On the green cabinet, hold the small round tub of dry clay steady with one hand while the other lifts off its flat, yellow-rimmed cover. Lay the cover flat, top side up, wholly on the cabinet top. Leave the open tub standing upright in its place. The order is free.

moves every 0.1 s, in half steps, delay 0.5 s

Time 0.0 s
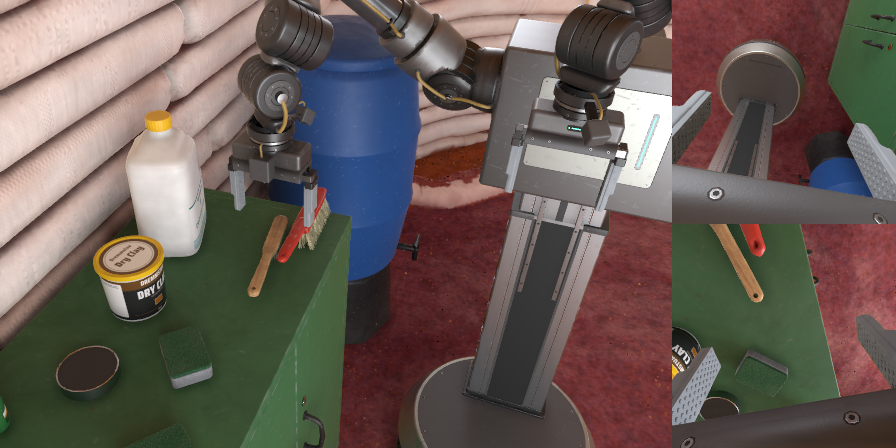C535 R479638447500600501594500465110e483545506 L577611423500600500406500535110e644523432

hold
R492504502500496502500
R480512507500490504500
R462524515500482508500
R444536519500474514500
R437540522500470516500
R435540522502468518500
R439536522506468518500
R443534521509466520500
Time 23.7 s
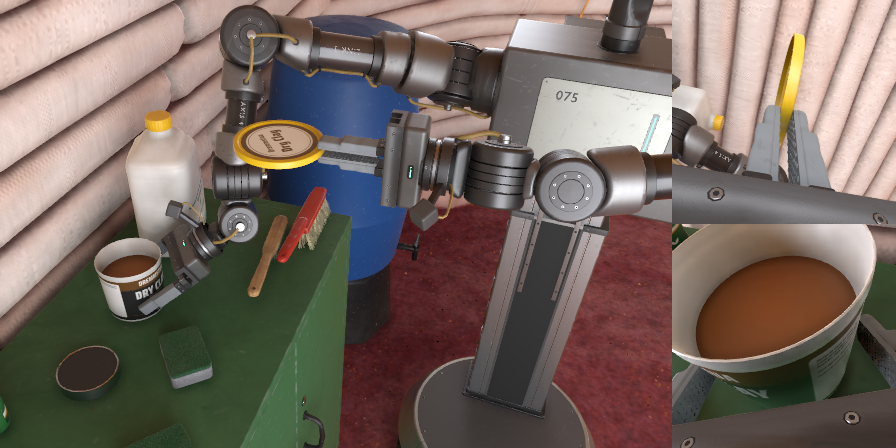C535 R417682451419549467462500592110e465585503 L496590416403500525500400500009e626580394

R560434516529482475500e550400511 L510550504500518500500
R558434514529482475500e553406519 L510548508500516500500
R556434515527482475500e553418523 L510546514500516500500
R556434515527480477500e545436535 L509544520500518500500
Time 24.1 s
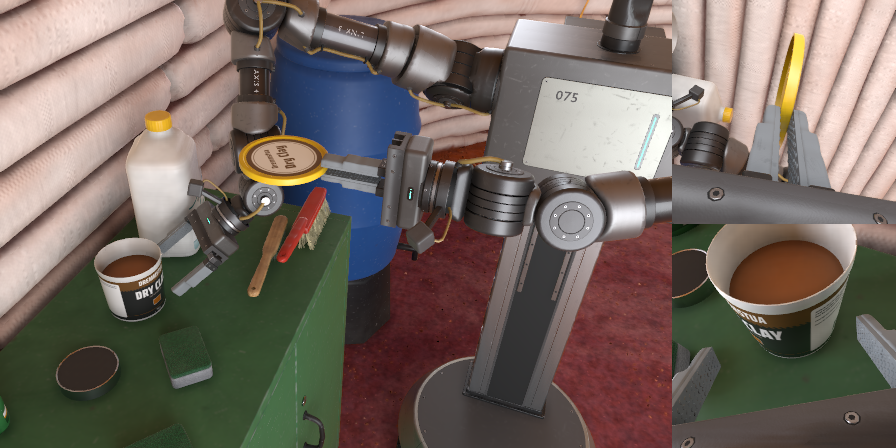C535 R432672455427560468456494590110e468572509 L498597415405500532500400500009e626585392

R558432514525478477500e537452547 L509542524500518500500
R560430514525478475500e531464551 L507544528500518500500
R562428514523476475500e529470547 L507542532500518500500
R568428512521474477500e525478543 L507538536500518500500
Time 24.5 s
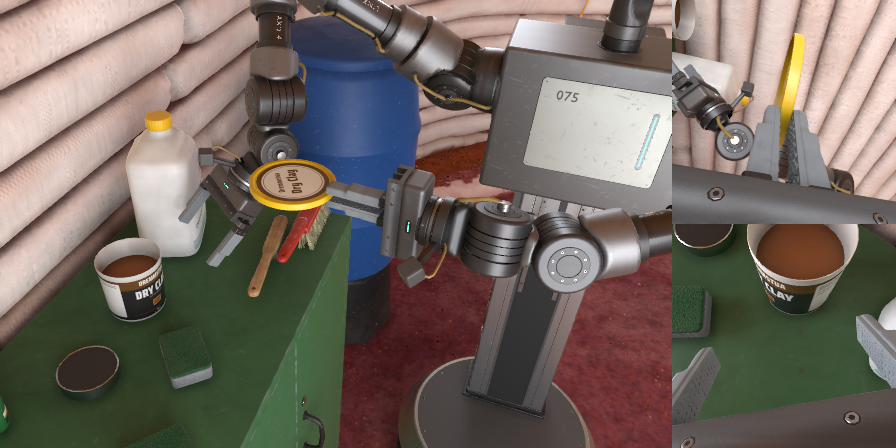C535 R445659458442577474444485581110e477553512 L500607415410500543500400500009e625594391

R578426512521472477500e521484537 L509536538500516500500
R588424512521472477500e521484527 L507534540500516500500
R596428506519470479500e518484512 L507530538500514500500
R600438493517470480500e512486492 L505524536500512500500
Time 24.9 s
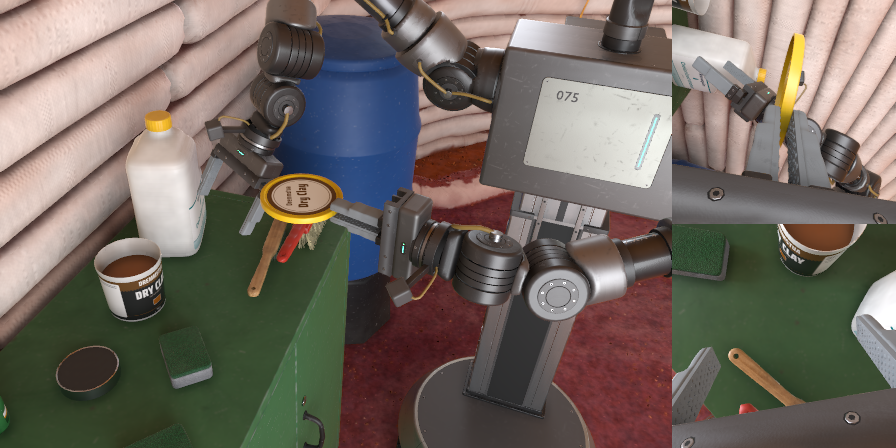C535 R455647461457588480431482570110e486542521 L501615419415500553500400500009e623602392

R599456473517470478500e503490464 L505520532500510500500
R591474456515474476500e492498440 L503516526500508500500
R569492452511480480500e490502438 L502512516500506500500
R543502459508488484500 L502508510
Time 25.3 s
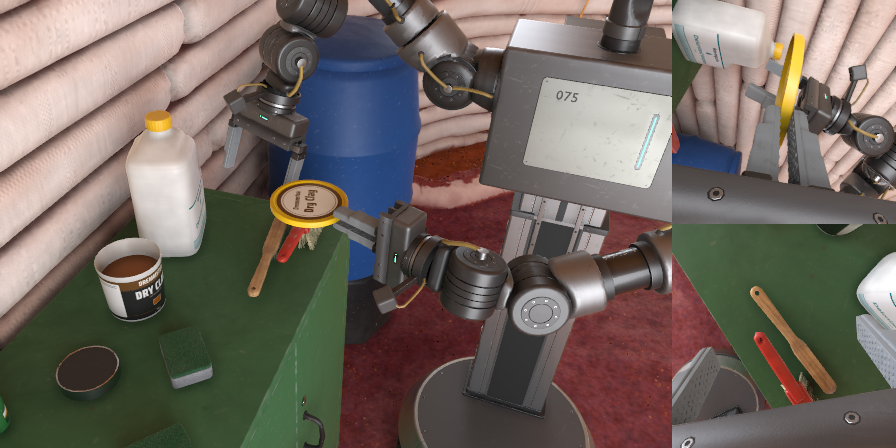C535 R472630464477597489415486551110e491538529 L503624428423500564500400500009e620608395

R521502477504494490500 L500502506500502500500
R510500494
hold
hold
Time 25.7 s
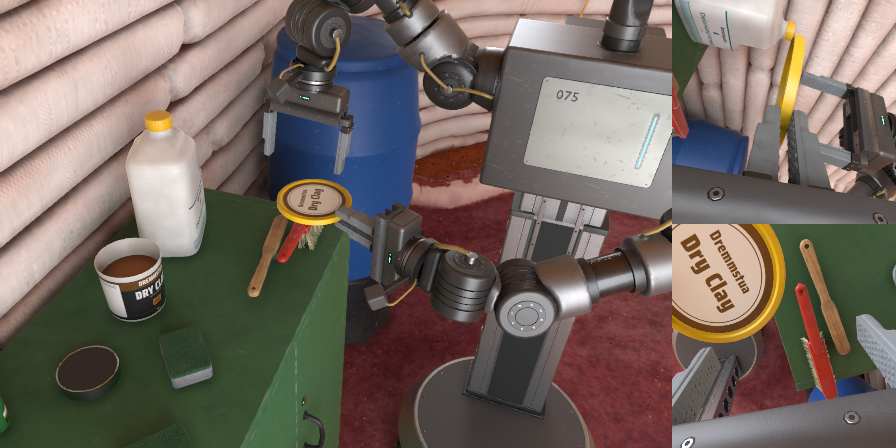C535 R492620460492600497405494532110e492536523 L504628435428500570500400500009e618611397

R500512500
R500524500
R500534502
R500538502
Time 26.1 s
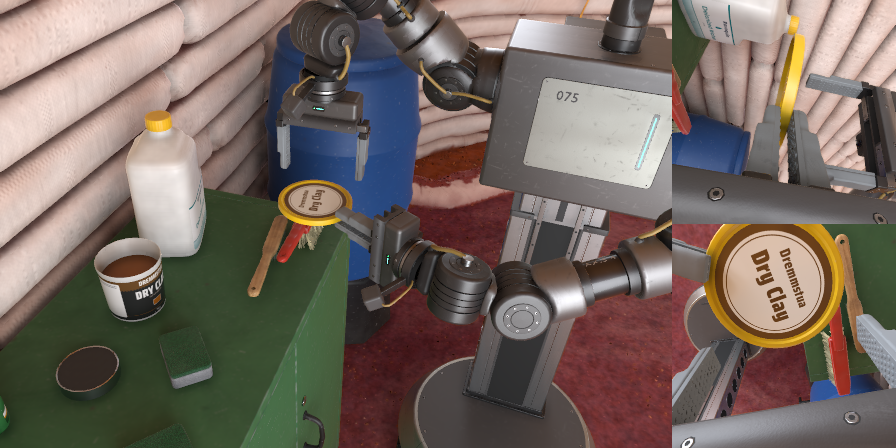C535 R497621454500600500403500526110e491536517 L504629436430500571500400500009e617612397

R500532500
R500520500
R502510500 L502500500
hold
